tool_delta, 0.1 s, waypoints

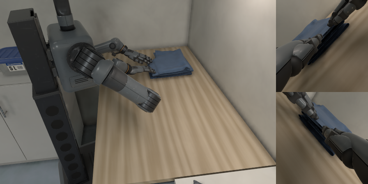R -15 702 1113, 24 96 15, 82 -28 49, 26, tips 58 103 74, 33 142 96, 6 149 106, -21 140 101. L -32 701 1278, 27 96 -6, -94 27 22, 26, tips 58 -103 74, 33 -140 100, 6 -150 105, -22 -143 99. Base. Camera 705, -2 58 81, 100 4 0

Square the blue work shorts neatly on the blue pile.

R495514483500501499496t501500500i500499501m500493506r500500500 L498485483499501501494t500500500i500499498m500510509r500500500 B500500500
